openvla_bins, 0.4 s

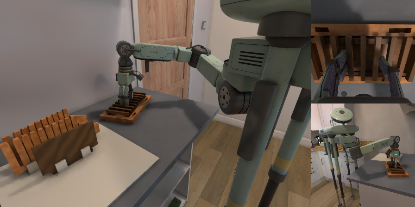R -140 -17 820, -1 90 43, 26 -41 87, 68. Base. Camera 379, -2 -90 -42

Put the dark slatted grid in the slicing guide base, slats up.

128 133 130 129 126 132 116 128 128 128
